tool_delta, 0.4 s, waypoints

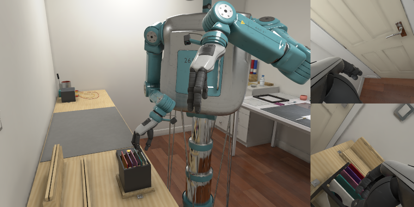R -58 464 884, -6 100 0, -92 -5 -39, 14, tips 15 33 125, 21 62 125, 4 62 125. L 109 146 528, 0 100 0, 42 0 91, 96, tips 15 12 123, 21 -106 124, 4 -106 125. Base. Camera 635, 0 28 96, 100 1 0

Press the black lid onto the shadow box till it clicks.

R477501495500500500521t501487500i500512500m500513500 L500500500 B500500500
